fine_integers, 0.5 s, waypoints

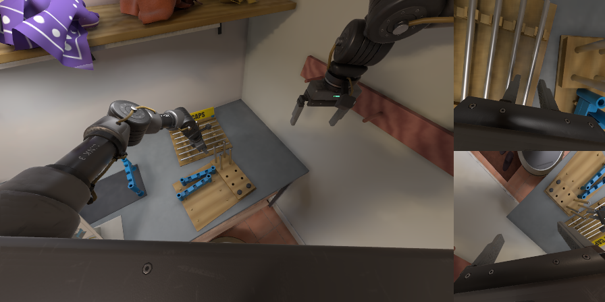R 495 -254 440, 0 0 -100, 0 100 0, 110. L 659 142 48, 11 -24 -97, -90 -44 1, 36. Base. Head 1 54. Camera 144 3 776, 57 1 -82, 2 -100 0
49545,-25376,44042,-34,31370,-24,11000,65898,14195,4812,25257,-15787,3259,3582,0,0,0,246,9504

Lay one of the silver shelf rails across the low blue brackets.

49518,-25458,44026,-29,31367,-12,11000,65801,14184,2802,25271,-15797,3309,3582,-6,1,0,245,9505
